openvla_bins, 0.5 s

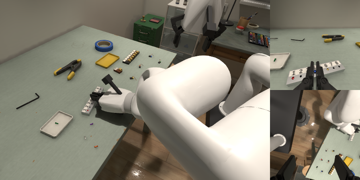R 184 -149 566, -14 78 62, -99 -14 -5, 89. L -154 28 694, -88 -12 46, 44 -56 70, 6. Camera 1362, 7 -74 -67

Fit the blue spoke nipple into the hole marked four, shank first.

128 128 128 128 128 128 255 128 129 128 128 128 128 20
